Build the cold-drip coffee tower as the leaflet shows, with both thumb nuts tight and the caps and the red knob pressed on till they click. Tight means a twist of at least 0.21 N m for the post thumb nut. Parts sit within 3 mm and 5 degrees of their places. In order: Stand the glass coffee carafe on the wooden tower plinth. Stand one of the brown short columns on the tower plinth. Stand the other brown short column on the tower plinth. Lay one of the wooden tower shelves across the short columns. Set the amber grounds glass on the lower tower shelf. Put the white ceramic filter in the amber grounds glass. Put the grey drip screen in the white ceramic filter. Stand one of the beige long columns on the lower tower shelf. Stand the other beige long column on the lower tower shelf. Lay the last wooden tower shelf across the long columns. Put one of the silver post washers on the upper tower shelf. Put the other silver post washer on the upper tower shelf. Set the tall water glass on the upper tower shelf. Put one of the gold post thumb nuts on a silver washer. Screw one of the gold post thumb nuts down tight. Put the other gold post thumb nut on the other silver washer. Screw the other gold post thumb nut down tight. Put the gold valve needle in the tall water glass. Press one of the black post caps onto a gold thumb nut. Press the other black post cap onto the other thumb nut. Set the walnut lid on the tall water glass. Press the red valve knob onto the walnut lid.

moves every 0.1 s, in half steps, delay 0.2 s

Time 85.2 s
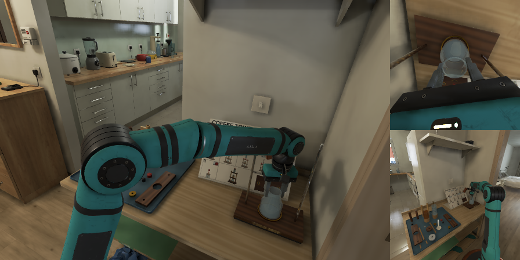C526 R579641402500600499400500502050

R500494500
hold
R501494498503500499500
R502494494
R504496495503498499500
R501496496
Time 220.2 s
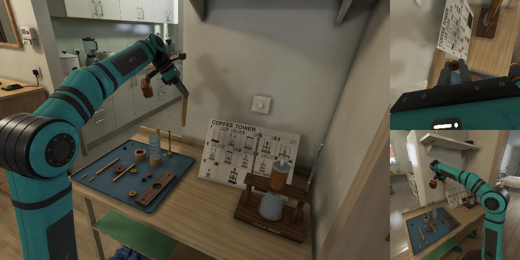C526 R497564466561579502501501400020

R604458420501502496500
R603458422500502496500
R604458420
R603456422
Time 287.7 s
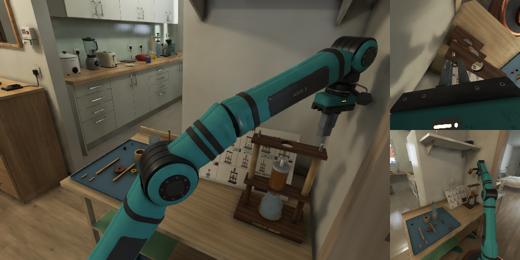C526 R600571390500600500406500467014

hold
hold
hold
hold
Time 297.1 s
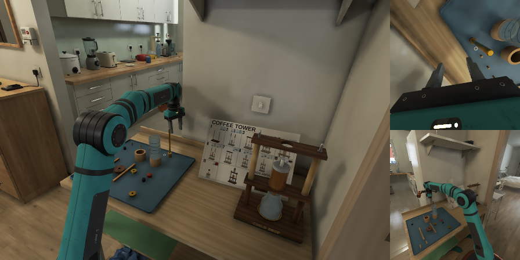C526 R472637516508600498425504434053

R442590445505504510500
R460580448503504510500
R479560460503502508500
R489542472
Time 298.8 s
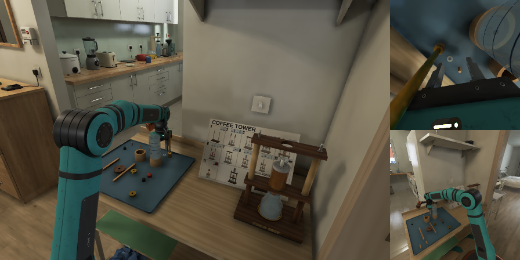C526 R458661504500600500423500436053

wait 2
R499508497500502500500
R500520496
R500530496
R499530497
R499520497
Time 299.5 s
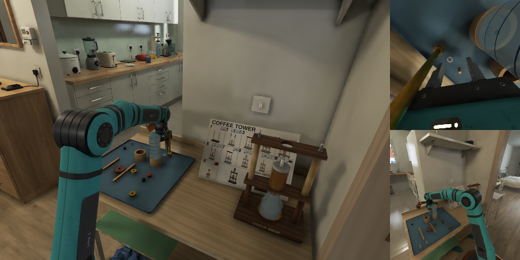C526 R458663504500600500423500436053

hold
hold
R498498499500500500497
hold
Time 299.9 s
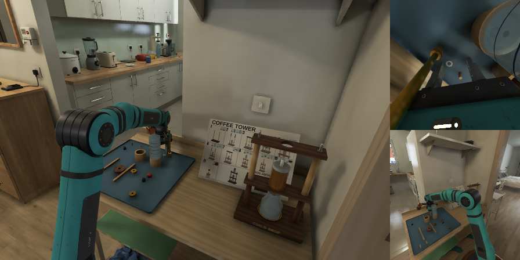C526 R458667503500600500423500436053

R498498499500500500497
hold
R499498497500500500497
hold
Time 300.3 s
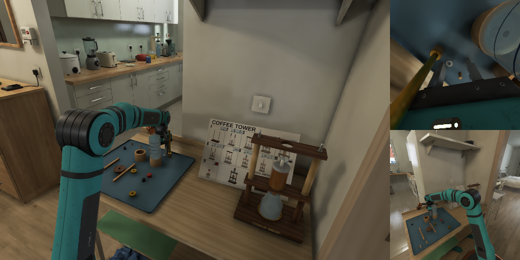C526 R458667504500600500423500436047

R499498497500500500497
hold
R498498499500500500497
hold
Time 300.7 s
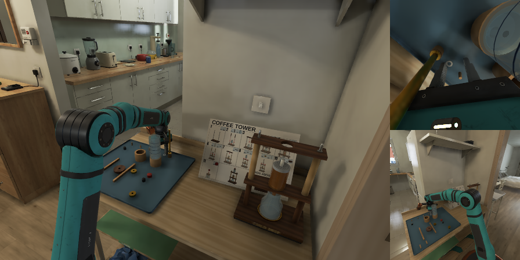C526 R458667503500600500423500436041

R498498499500500500497
hold
R499498497500500500497
hold
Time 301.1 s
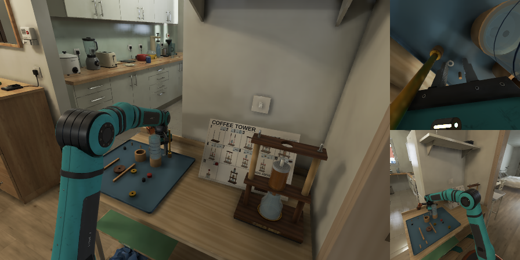C526 R458667503500600500423500436035

R499498497500500500497
hold
R498498499500500500497
hold
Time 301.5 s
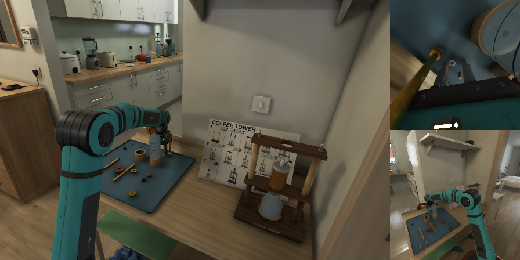C526 R457667503500600500423500436029

R498498499500500500497
hold
R499498497500500500497
hold
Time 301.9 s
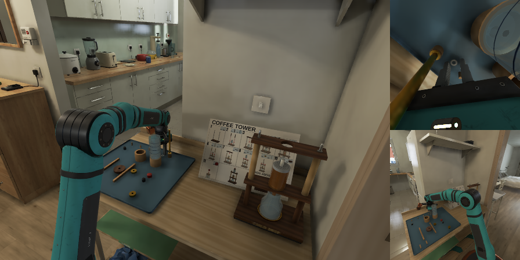C526 R457667504500600500423500436023

R499498497500500500497
hold
R499498497500500500497
hold
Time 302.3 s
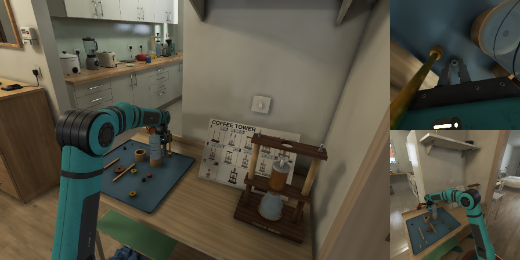C526 R457667504500600500423500436018

R498498499500500500497
hold
hold
R501482498500500500493
R500462500
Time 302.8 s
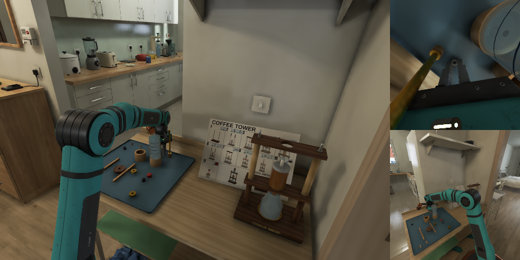C526 R457667504500600500423500436015

R504436512
R510418525496500499500
R523408541495498496500
R538402545493498495500
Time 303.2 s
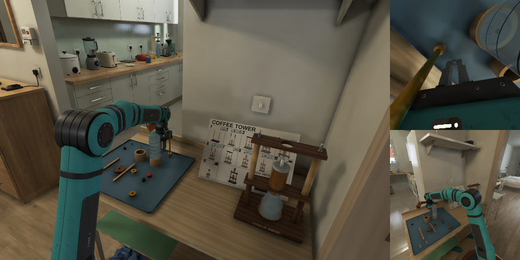C526 R458658505500600499423500436014

R557404531495498496500
R572410509
R583416479499500497500
R588422455
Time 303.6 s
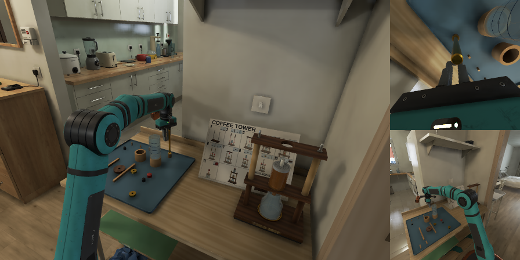C526 R467642512502600496424499436014

R590426439
R588428429500500500500
R585432424
R581434420
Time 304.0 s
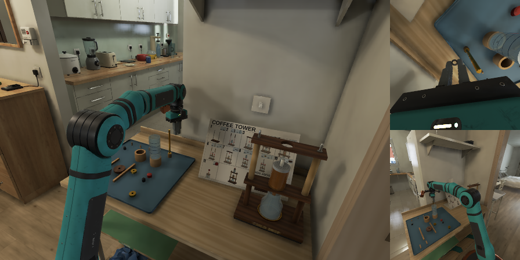C526 R483629502502600496423499436014

R576432416500500500500
R573432412
R570430409502502501500
R570432407
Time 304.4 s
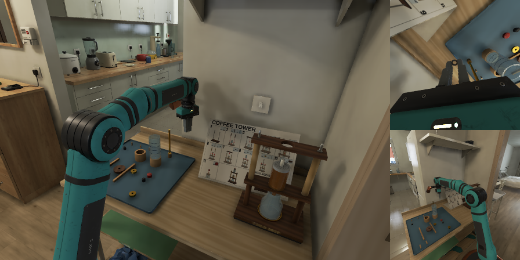C526 R497617488502600497424499436014

R568432408
R568432408
R568432408
R570432407
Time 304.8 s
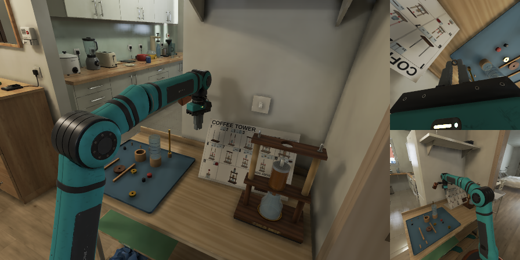C526 R509606472501600498423499436014

R570434407500500500500
R570434407
R570434407
R570434407501500498500
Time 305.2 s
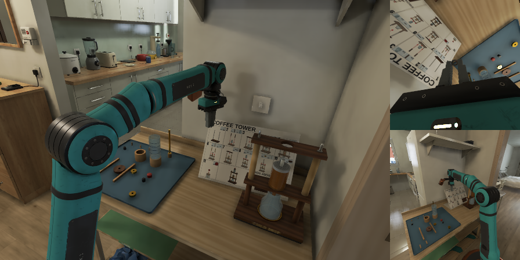C526 R522595456501600498423499436014

R570438407
R570436407
R569436406500502500500
R569436406
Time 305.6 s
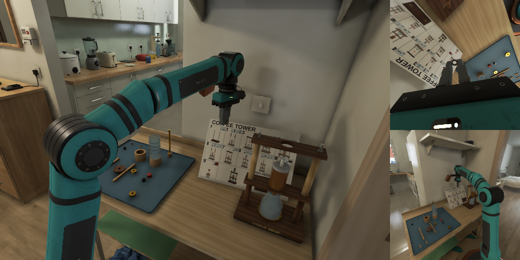C526 R534584440501600499423500436014

R569438405
R570442407500500500500
R566450412
R559464420500500500500
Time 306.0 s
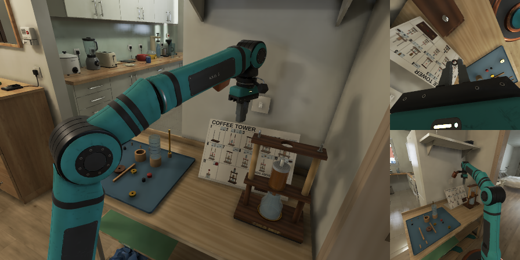C526 R547573424500600500423500437014

R544484438
R531504454500500500500
R516520474
R507526488
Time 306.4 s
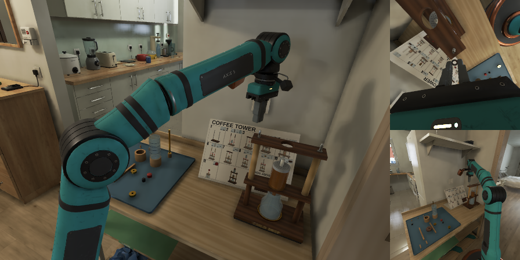C526 R556569412500600500423500437014

R500518496
hold
hold
hold
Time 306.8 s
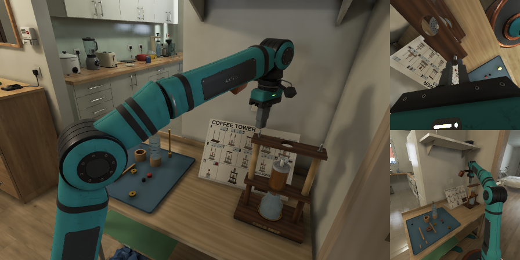C526 R557573411500600500423500437014

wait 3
R497500497
R496504499
R496506499
R496508499
R499506497
R499504497
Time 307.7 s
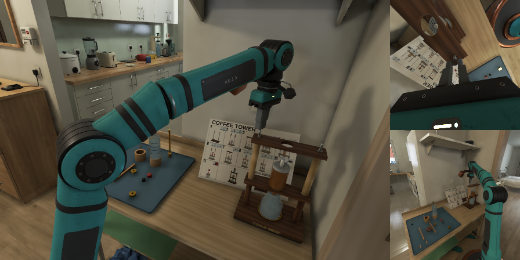C526 R557574411500600500423500437014

R499504497
hold
R496504499
hold
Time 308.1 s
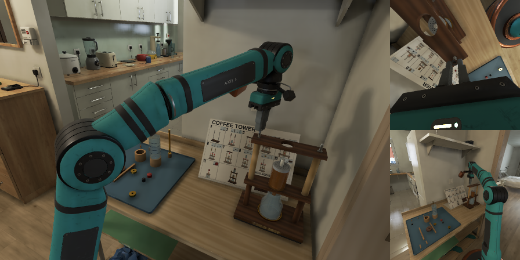C526 R557576411500600500423500437014

R496502499
R499500497
hold
hold
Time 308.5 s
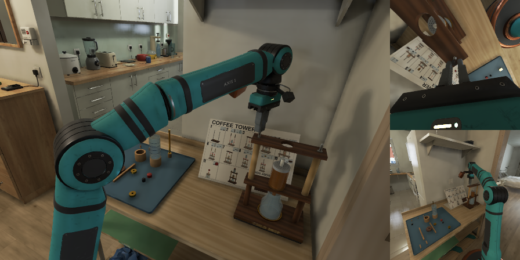C526 R557577411500600500423500437014

hold
hold
hold
R497496497
R495496496
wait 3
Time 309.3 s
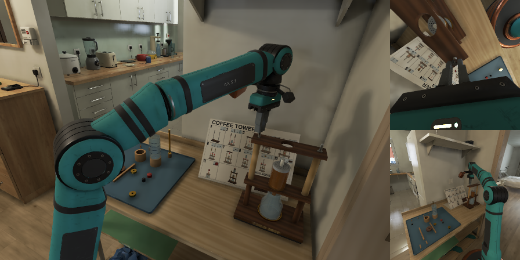C526 R557577411500600500423500437014

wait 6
R498500499
R498504499
R498508499
R499510497
R497510497
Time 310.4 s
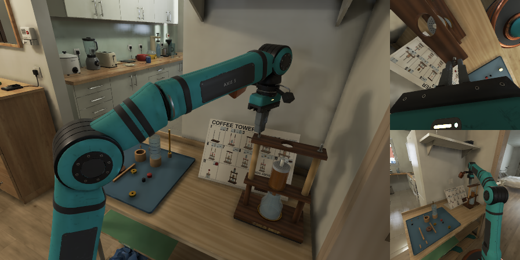C526 R557577411500600500423500437014

R497510497
R497508497
R499508497
R499508497
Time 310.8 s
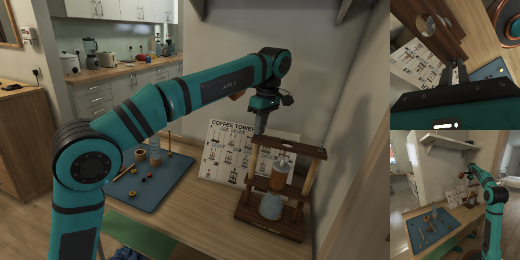C526 R557580411500600500423500437014

R498508499
R496508499
R496508499
R497506497
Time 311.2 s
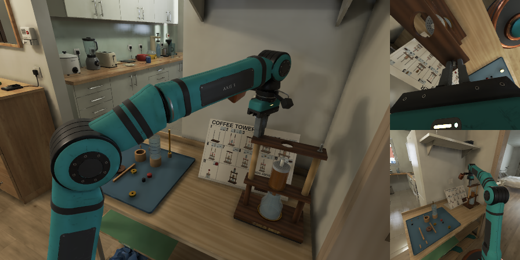C526 R557582411500600500423500437014

hold
hold
R499498497500500500512
hold
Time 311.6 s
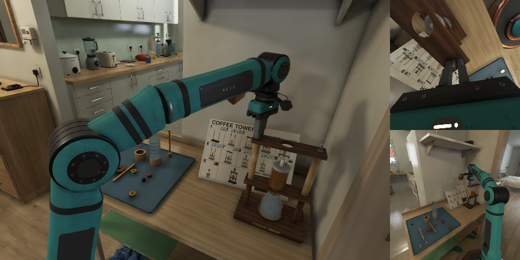C526 R557583411500600500423500437014

hold
hold
hold
hold
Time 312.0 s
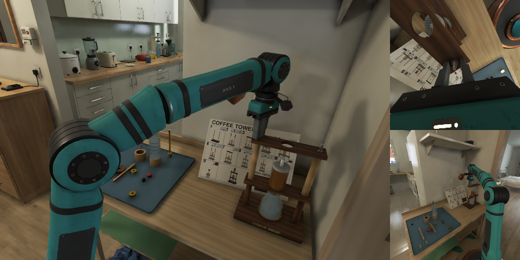C526 R557583411500600500423500437026

R497480497
R496464499
R492448503
R482448512498498499500
R466460527497496497500
R447478544495494496500
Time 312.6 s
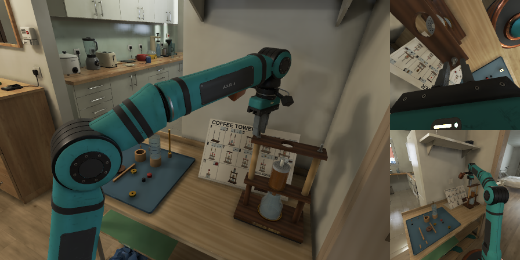C526 R556577411500600500423500437026

R426502559494494493500
R410520566492492493500
R399534568493490491500
R394540564493490491510
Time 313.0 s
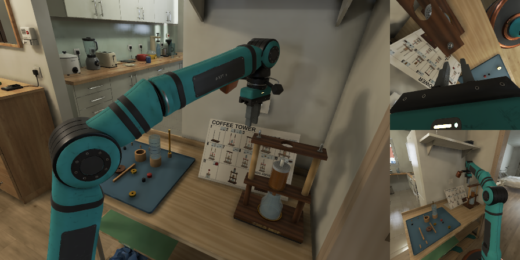C526 R547574419503600497425500434026

R394546562492490493500
R395548560492490493518
R397550561492490493500
R397548561493490491509
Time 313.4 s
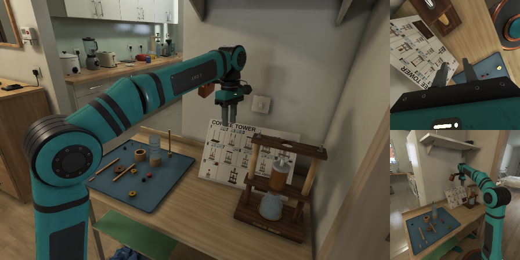C526 R529582431509599491429500430045

R396548563493490491500
R398548563494490493510
R396546563494490493500
R396546563494490493509
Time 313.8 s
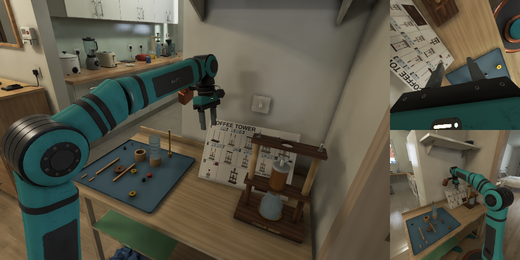C526 R511591443515598487433500425063

R396548563495490492500
R398548563495490492500
R398550563495490492500
R396548563493490491500
